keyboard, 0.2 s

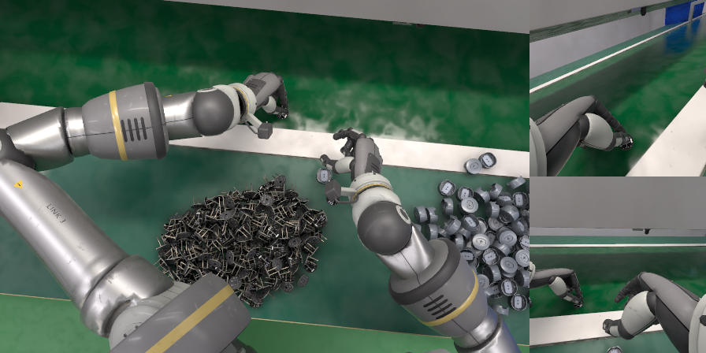R 118 865 189, -53 79 31, 51 0 86, 18, tips 13 18 104, 13 61 105, 5 36 62, -8 34 55, -18 33 50. L 36 931 281, 39 90 -17, -39 -1 -92, 0, tips 13 -33 105, 14 -44 106, 5 -37 58, -8 -35 51, -18 -34 46. Camera 946, 0 99 16, 100 0 0

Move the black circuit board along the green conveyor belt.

L> z8 thumb 0 8 0 index 0 -8 -1 middle 0 0 3 ring 0 0 2 little 0 0 2
